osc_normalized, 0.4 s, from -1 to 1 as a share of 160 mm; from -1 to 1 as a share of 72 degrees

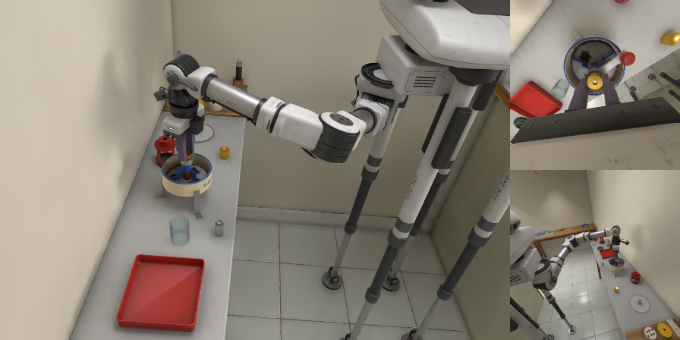R 763 130 161, -1 -1 -100, -50 -87 1, 26. Camera 684 981 801, -9 -77 -63, -100 6 7

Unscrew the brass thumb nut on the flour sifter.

[0.000, 0.001, 0.000, -0.002, 0.001, 0.025, 0.71]
